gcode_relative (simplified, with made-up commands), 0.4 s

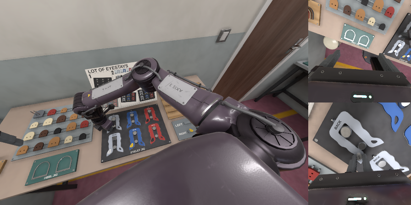R 485 71 19, 0 0 -100, -86 -51 0, 15. L 445 362 273, 0 0 -100, 0 -100 0, 110. Base. Head -31 53. Camera 119 -36 633, 51 -32 -80, -52 -85 0

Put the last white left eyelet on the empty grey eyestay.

T1 G91 G1 X0.0 Y0.0 Z0.0 A0.0 B0.0 C0.0 S30.0
